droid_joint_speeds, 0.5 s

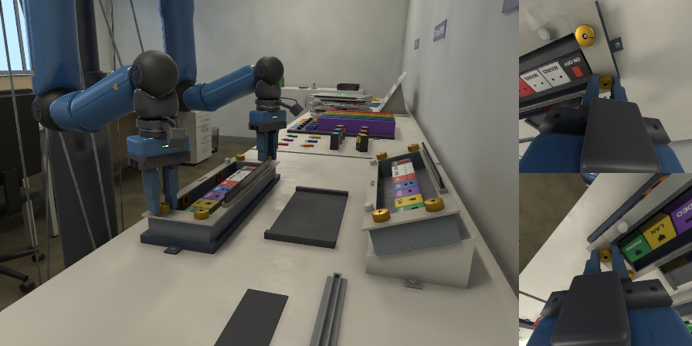R joints 14 -11 123 0 -111 -168, 347 -281 872, 0 0 -100, 43 90 0, 24. L joints -13 -5 116 0 -112 168, 388 144 871, 0 0 -100, 43 90 0, 24. Torso joints 713. Base. Camera 751 -838 1118, -35 90 -27, 93 37 2

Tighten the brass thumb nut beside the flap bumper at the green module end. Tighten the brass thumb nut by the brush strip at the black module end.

[0.00, 0.00, 0.00, 0.00, 0.01, 2.16, 0.79, -0.01, 0.00, 0.00, -0.01, -0.01, -2.14, 0.79, 0.000, 0.000, 0.000, 0.000]
